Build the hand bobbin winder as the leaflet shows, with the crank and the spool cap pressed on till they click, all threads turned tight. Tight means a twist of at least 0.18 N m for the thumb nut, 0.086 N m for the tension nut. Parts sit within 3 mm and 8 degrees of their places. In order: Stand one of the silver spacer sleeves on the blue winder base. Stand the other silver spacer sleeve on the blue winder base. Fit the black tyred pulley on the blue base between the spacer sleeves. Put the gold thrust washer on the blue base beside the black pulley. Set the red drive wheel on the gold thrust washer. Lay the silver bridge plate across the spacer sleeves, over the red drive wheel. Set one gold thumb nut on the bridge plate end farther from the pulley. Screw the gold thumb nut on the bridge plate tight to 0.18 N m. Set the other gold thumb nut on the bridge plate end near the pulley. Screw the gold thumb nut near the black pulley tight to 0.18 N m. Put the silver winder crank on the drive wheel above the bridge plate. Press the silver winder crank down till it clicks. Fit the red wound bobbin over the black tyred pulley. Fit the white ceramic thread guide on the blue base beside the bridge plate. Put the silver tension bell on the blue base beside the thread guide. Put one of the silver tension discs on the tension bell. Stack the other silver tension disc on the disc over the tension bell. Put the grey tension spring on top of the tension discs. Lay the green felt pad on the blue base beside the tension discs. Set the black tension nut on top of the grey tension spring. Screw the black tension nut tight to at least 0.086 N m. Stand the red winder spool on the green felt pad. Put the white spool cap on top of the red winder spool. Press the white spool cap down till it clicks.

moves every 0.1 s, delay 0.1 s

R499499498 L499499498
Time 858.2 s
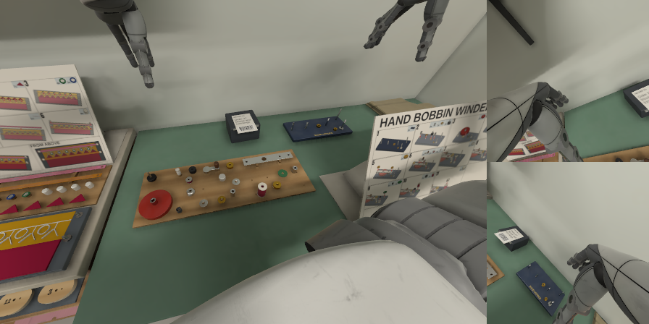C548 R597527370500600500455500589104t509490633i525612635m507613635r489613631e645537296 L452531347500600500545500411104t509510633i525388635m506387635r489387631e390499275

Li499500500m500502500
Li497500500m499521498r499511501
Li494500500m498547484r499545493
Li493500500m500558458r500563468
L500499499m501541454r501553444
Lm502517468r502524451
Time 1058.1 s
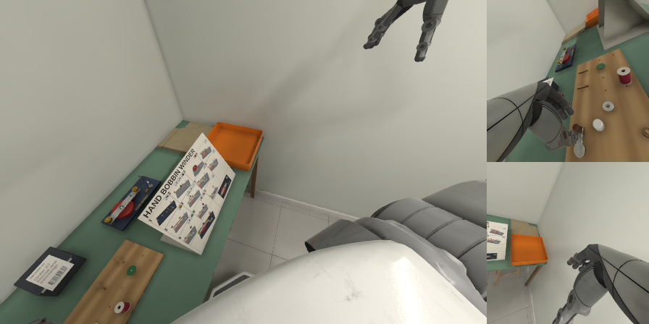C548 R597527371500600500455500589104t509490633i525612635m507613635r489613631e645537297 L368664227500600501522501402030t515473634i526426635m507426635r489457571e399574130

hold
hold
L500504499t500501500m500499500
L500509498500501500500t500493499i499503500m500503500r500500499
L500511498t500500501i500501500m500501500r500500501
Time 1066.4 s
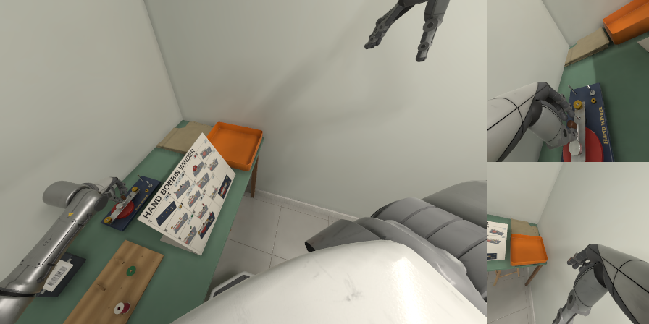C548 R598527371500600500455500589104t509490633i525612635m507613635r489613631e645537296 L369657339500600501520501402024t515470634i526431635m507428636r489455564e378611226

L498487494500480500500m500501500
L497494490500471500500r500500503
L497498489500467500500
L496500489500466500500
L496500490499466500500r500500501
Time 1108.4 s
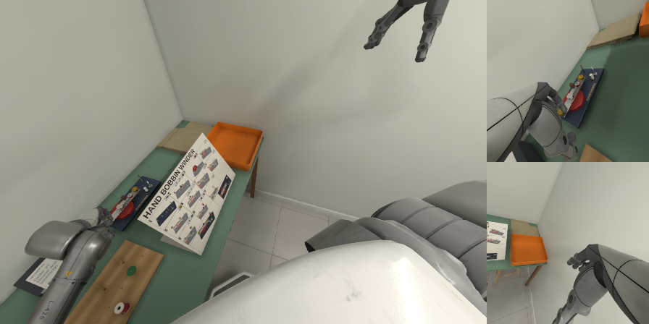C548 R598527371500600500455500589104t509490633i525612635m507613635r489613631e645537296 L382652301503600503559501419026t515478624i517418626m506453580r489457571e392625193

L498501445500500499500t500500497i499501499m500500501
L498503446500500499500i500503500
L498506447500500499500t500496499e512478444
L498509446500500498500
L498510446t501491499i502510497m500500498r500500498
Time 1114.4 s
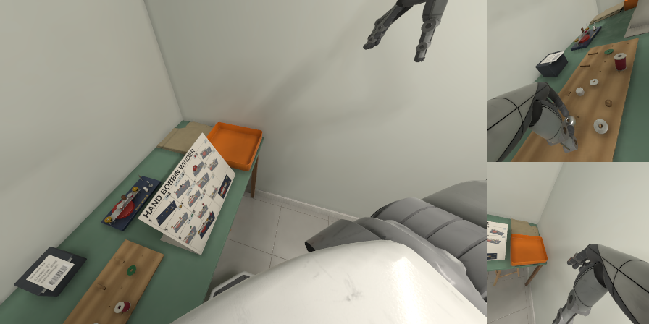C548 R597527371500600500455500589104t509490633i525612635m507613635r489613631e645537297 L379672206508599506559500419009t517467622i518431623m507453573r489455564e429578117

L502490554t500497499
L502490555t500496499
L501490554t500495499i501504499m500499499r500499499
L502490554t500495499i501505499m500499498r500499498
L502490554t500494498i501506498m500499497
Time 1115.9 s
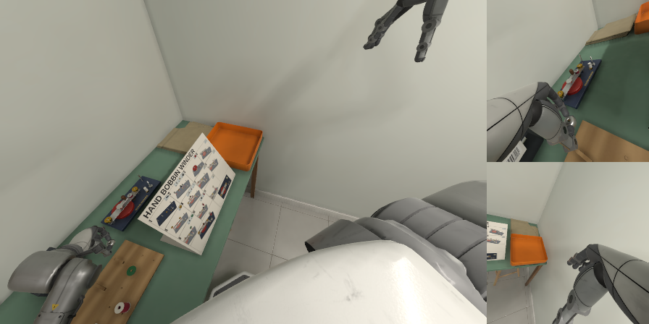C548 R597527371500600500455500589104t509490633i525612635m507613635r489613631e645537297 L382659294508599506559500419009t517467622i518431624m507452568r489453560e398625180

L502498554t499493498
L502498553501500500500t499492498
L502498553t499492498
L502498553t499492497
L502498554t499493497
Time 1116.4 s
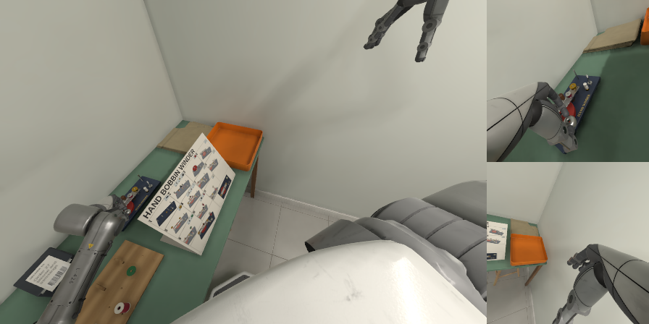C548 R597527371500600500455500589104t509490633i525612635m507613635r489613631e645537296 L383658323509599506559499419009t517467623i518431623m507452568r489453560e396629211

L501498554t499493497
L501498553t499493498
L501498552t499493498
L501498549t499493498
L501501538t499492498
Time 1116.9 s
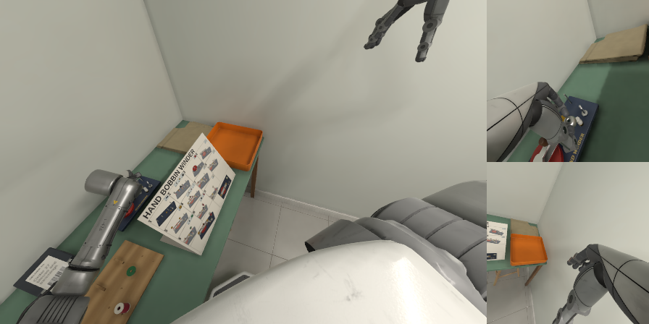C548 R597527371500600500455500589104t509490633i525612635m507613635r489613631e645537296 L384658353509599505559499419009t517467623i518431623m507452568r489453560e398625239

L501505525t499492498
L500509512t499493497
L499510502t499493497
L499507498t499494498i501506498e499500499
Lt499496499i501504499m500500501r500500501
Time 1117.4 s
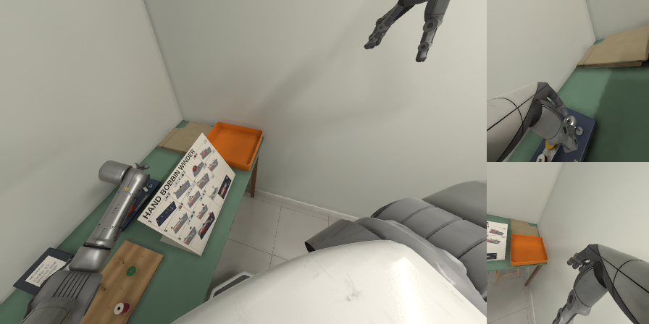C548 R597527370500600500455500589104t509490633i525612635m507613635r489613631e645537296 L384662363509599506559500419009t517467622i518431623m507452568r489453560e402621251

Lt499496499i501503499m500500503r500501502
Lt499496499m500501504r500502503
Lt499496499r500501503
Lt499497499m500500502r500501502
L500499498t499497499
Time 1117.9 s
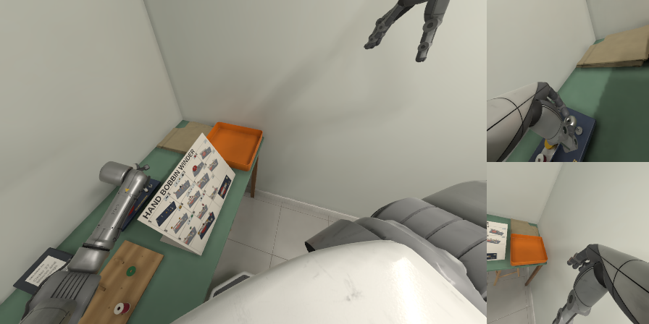C548 R597527370500600500455500589104t509490633i525612635m507613635r489613631e645537296 L384662363508599506559500419009t517467623i519431624m507453572r489455564e401621250

L500498497t499497499m500500501r500500501
Lt499496499
Lt499496499
Lt499496499
Lt499497498
L499500499t499497498
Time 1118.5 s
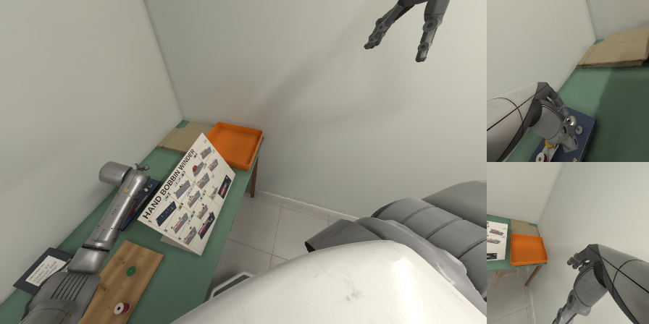C548 R597527370500600500455500589104t509490633i525612635m507613635r489613631e645537296 L384662362508599506559500419009t517467623i519431624m507452573r489455565e401621250

L499502499t499497499
L499504499t499496499
L499505499t499496499
L500507499t499496499
L500509498t499496499
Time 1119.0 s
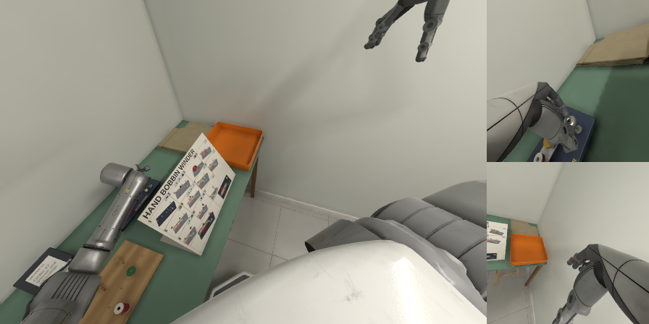C548 R597527370500600500455500589104t509490633i525612635m507613635r489613631e645537296 L384664362508599506559500419009t517467622i519431624m507452573r489455565e401622250

L500512498t499496499
L500514499t499497499
L499514499t499497499
L499512499t499497499
L499509499t499497499
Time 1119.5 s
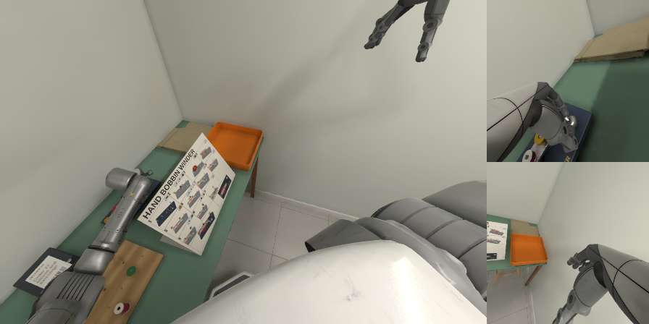C548 R597527370500600500455500589104t509490633i525612635m507613635r489613631e645537296 L384671362509599506559500419009t517467622i519431624m507452573r489455565e403623250

L500506499t499497499
L500503498t499496499
Lt499496499
Lt499496499
Lt499496499
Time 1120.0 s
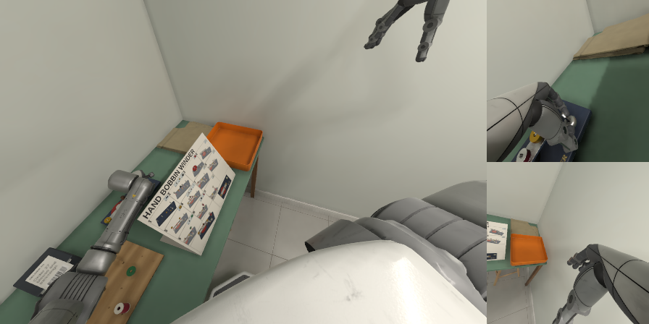C548 R597527370500600500455500589104t509490633i525612635m507613635r489613631e645537296 L384674362508599506559500419009t517467622i519431624m507452573r489455565e404623250

Lt499496499
Lt499498499i500501499
Lt500501500i500501500
Li500499500
Lt500501500
Lt500502500i500498500
Lt500503500i500497500m500500502r500500501
L499497499t499506500i499494500m500500504r500501504
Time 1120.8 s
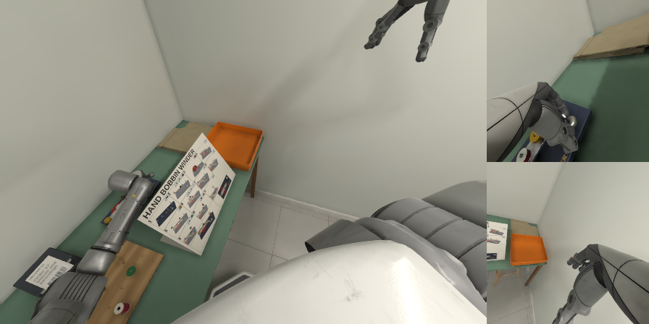C548 R597527370500600500455500589104t509490633i525612635m507613635r489613631e645537296 L384674362508599506559500419011t517468622i519430623m507453573r489455565e404623250

L499491499m500500505r500501505
L500483499m500500505r500501504
L500475499r500501503
L500474490
L500477474500501500500r500500501
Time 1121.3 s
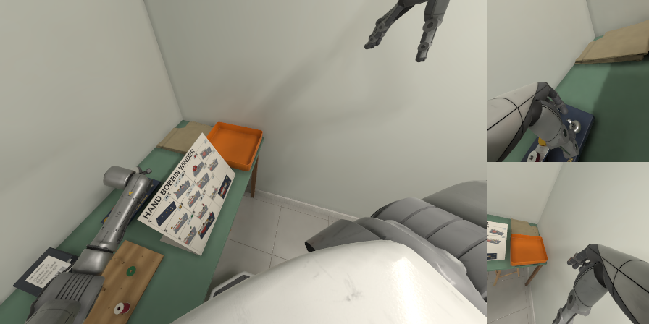C548 R597527370500600500455500589104t509490633i525612635m507613635r489613631e645537296 L384666362508599507559501419019t516474622i518424624m507453580r489457571e403623250

L501485458500503500500
L501494449500504500500e487510454
L501499445499504499500e488508450
L501501444499504499500e490506449
L501501445499504499500
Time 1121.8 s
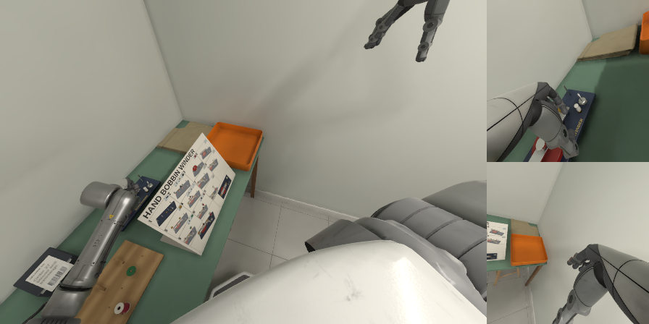C548 R597527370500600500455500589104t509490633i525612635m507613635r489613631e645537296 L385660339508599507555501416019t516474622i518424624m507453580r489457571e397627230

L502501444499505500500
L502501444499505500500
L501501444499505499500
L501501444499505499500
L501501444500505499500
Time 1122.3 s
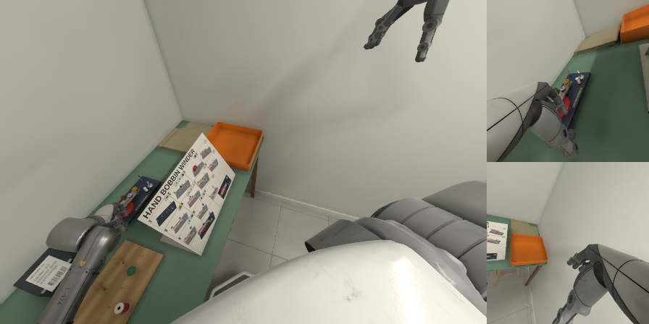C548 R597527371500600500455500589104t509490633i525612635m507613635r489613631e645537296 L386661310508599506548501412019t516474622i518424624m507453580r489457571e395628201

L502503444500505499500
L502504444499505499500
L502505445499505499500
L501505445500505500500e502472445
L501505445500505500500e504468446
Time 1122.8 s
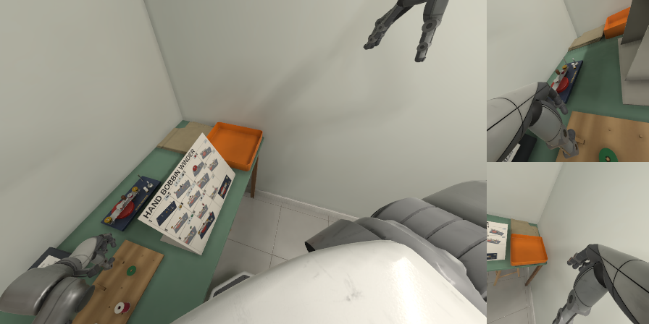C548 R597527371500600500455500589104t509490633i525612635m507613635r489613631e645537297 L388662281509599505539501408019t516474622i518424624m507453580r489457571e396619170

L501505445499505499500
L501505445499504499500
L502505446500504500500
L502505447500503500500
L502505448500503499500
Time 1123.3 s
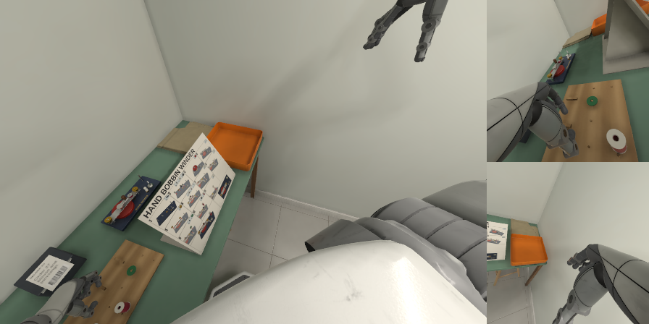C548 R597527371500600500455500589104t509490633i525612635m507613635r489613631e645537297 L389665252509599504532501405019t516474622i518424624m507453580r489457571e401601143

L501506456500503500500
L500508467499502500500
L500510480
L500511492
L500509498500500500500
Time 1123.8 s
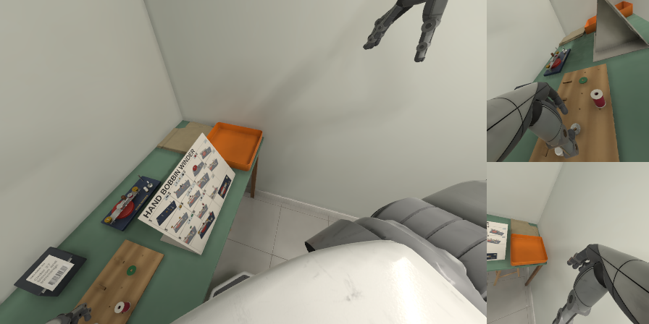C548 R597527371500600500455500589104t509490633i525612635m507613635r489613631e645537297 L389669235510599503528500404019t516474622i518424624m507453580r489457571e407586130

hold
L500501499
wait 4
L499501500
hold
L500500500
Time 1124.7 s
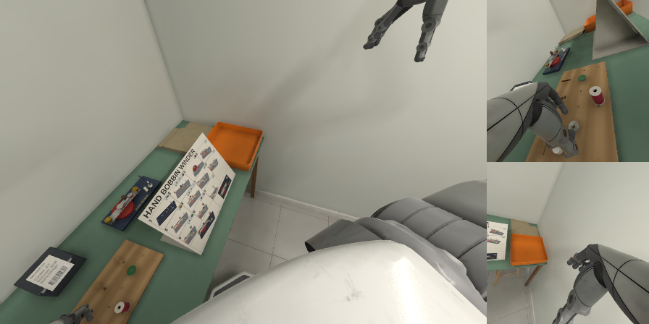C548 R597527371500600500455500589104t509490633i525612635m507613635r489613631e645537297 L389671234510599503528500404019t516474622i518424624m507453580r489457571e407588130

hold
hold
L499504499
L499509498
L499510498
L499510499
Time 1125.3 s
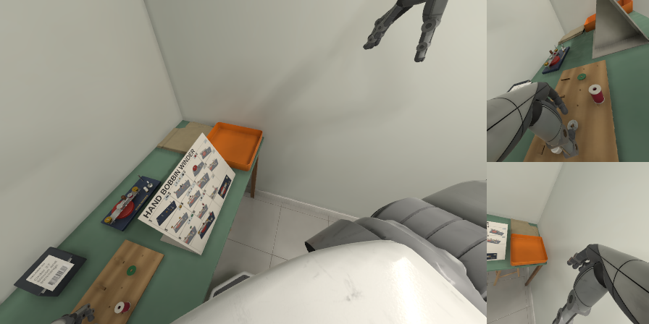C548 R597527371500600500455500589104t509490633i525612635m507613635r489613631e645537297 L389673234510599503528500404019t516474622i518424624m507453580r489457571e408589130

L499509499
L500506499
L500503499
hold
L500500500
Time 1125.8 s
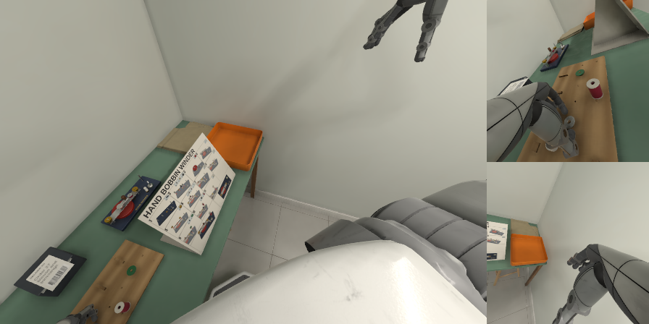C548 R597527371500600500455500589104t509490633i525612635m507613635r489613631e645537297 L389677234510599503528500404019t516474622i518424624m507453580r489457571e409591131

hold
Lt501498500i500502500
L500500499500501500500t501495500i500505500
Lt501495500
Lt501495500i501505500
Lt501495500i501505500
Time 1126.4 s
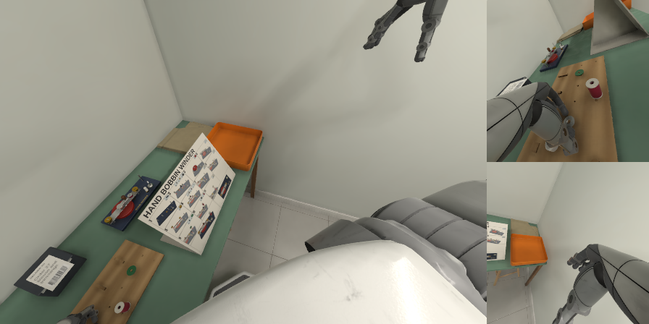C548 R597527371500600500455500589104t509490633i525612635m507613635r489613631e645537297 L389677234510599503528500404014t516470622i518428624m507453580r489457571e408591131

Lt501495500i501505500
Lt501495500i500505500
Lt500498499i500502499
Lt500495498i500505497m500500498r500500497
Lt500495498m500500496
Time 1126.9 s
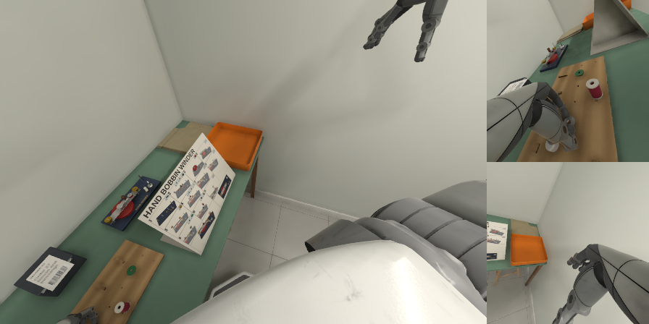C548 R597527371500600500455500589104t509490633i525612635m507613635r489613631e645537297 L389677234510599503528500404007t517466622i518433624m507453580r489456571e408591131

Lt501495499r500500497
Li501504499m500500497r500500497
Lm500500497r500500497
Lm500500497r500500497
hold
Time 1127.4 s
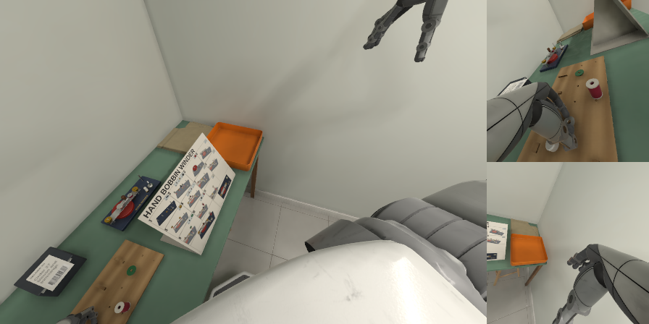C548 R597527371500600500455500589104t509490633i525612635m507613635r489613631e645537297 L389677234510599503528500404006t517465622i519433623m507453575r489456566e408591131

L499500500m500500497r500499498
L499495499
L500490501
L500486506
L500484515500499500500
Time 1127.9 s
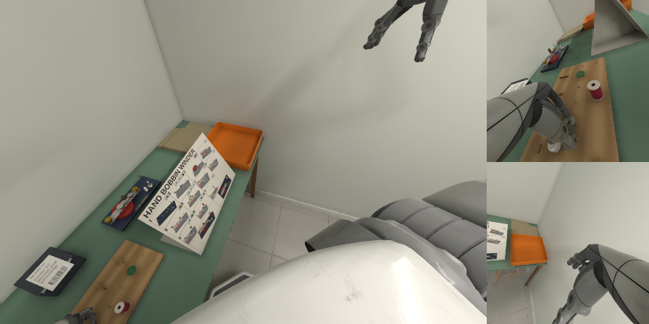C548 R597527371500600500455500589104t509490633i525612635m507613635r489613631e645537297 L389675235510599503528500404006t517465622i519433623m507453571r489455564e408589131

L499485529500498500500r500499499
L498488543500497500500t500498499i500502499m500500501r500499500
L498490550500497500500m500500502r500500501
L498489551500497500500
L499489551500496500500t500497499i500503499
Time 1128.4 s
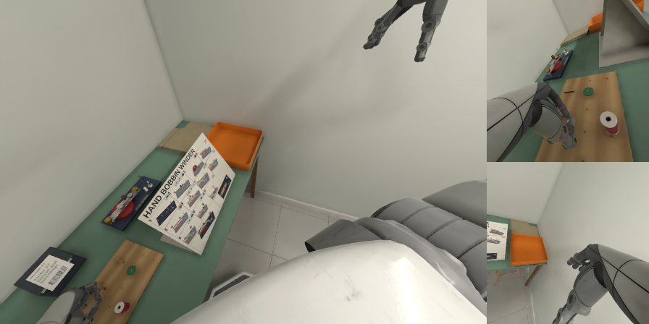C548 R597527371500600500455500589104t509490633i525612635m507613635r489613631e645537297 L388667255510599503532500405006t517465622i518433623m507453572r489455564e400603146

L499489550501496500500t500496499
L499489550501496500500i500504499m500500499r500500499
L498489550500496500500t500496499m500500498
L498488550500495500500t500496499i501505498r500499499
L499489550501495500500
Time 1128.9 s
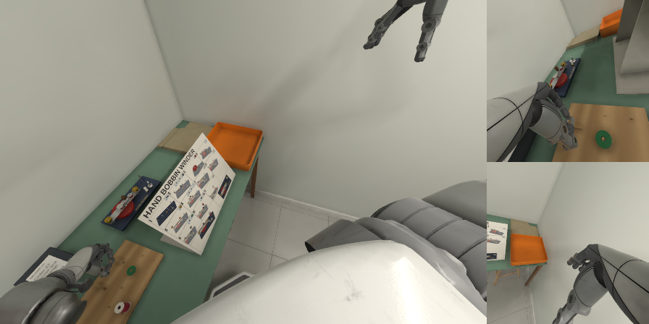C548 R597527371500600500455500589104t509490633i525612635m507613635r489613631e645537297 L387662280510599504538500408006t517465622i518433624m507453571r489455564e395616166

L499491550501495500500
L499493549500495501500
L499495550500495501500
L498497550501496500500
L498499551501496500500
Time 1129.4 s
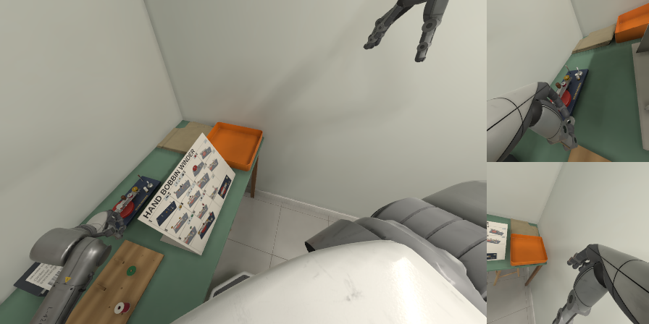C548 R597527371500600500455500589104t509490633i525612635m507613635r489613631e645537297 L387659307509599504547499412006t517465622i518433624m507453571r489454563e393626196

L498499551501495501500
L499499550501495501500
L499499550501496500500
L498499550501496500500
L498499550501496501500
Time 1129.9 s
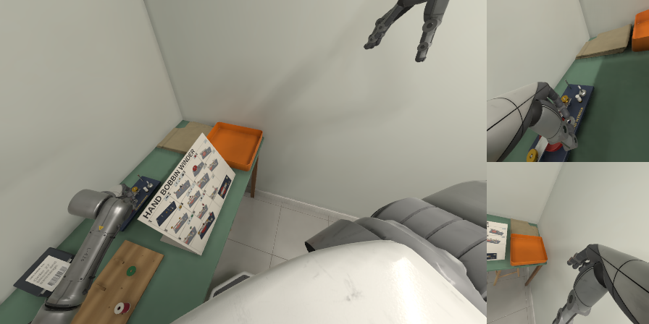C548 R597527371500600500455500589104t509490633i525612635m507613635r489613631e645537296 L386658335509599505554499416006t517465622i518433624m507453570r489454563e396627224

L498499548501497501500
L498500544501497500500e506486544
L498502534
L498506521501498501500
L499509509
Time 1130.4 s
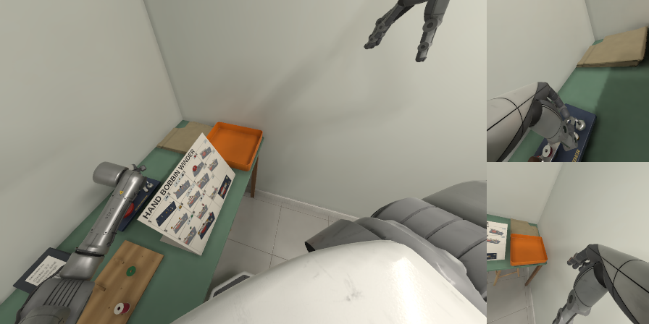C548 R597527370500600500455500589104t509490633i525612635m507613635r489613631e645537296 L385659360509599505558499419006t517465622i518433624m507453570r489454563e399621248

L499510501
L499506498
Lt500497499i500503499
Li500502499m500500501r500501501
Lm500500502
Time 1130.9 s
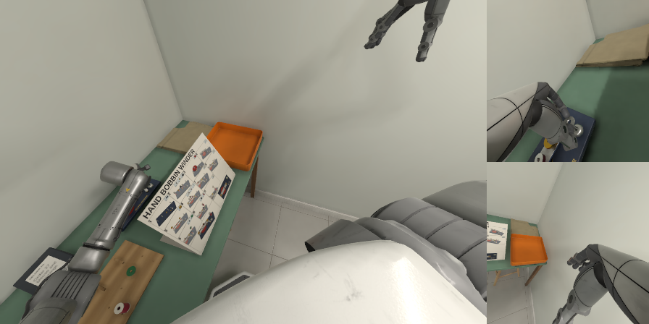C548 R597527370500600500455500589104t509490633i525612635m507613635r489613631e645537296 L385662363508599506559500419006t517465622i518433624m507453570r489454563e401621251

Lr500501502
hold
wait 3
L500501498
L500503498
L500505498
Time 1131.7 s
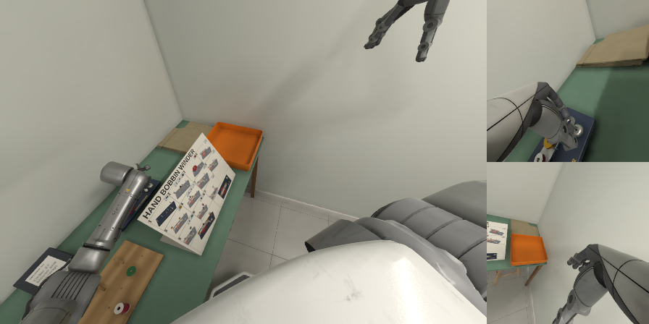C548 R597527370500600500455500589104t509490633i525612635m507613635r489613631e645537296 L385663363508599506559500420006t517465622i518433624m507453572r489455565e401621250

L500505499
L500508499
L499512499
L499513498
L500511498
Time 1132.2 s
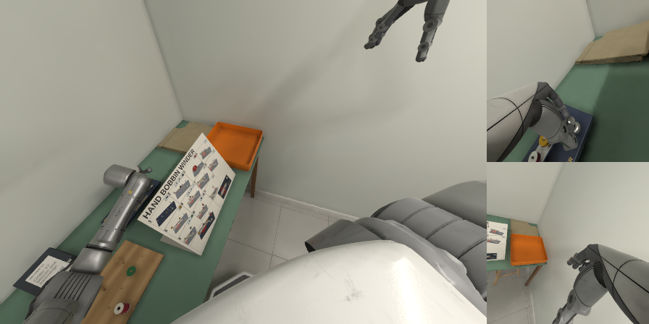C548 R597527370500600500455500589104t509490633i525612635m507613635r489613631e645537296 L385668363508599506559500419006t517465622i518433624m507453572r489455565e403622250

L500509499
L500506499
hold
L499500499
hold
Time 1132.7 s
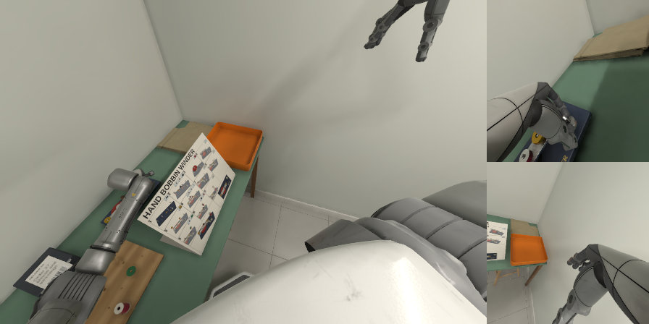C548 R597527370500600500455500589104t509490633i525612635m507613635r489613631e645537296 L385672362508599506559500419006t517464622i518433624m507453572r489455565e404623250

hold
Lt500498499m500500501
Lt500501500i500500499m500500503r500500502
Lt499506500i500495500m500500505r500501504
Lt498509500i499492500m500500506r500501505
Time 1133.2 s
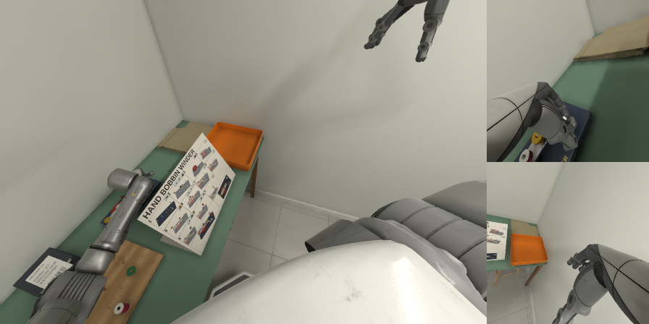C548 R597527370500600500455500589104t509490633i525612635m507613635r489613631e645537296 L385672363508599506559500419006t517465622i518433623m507453574r489455566e404623250

L500499498t499508500i499492500m500501504r500501504
L500498498t499505500i499496500m500500503
L500494499
L500487499
L499478498
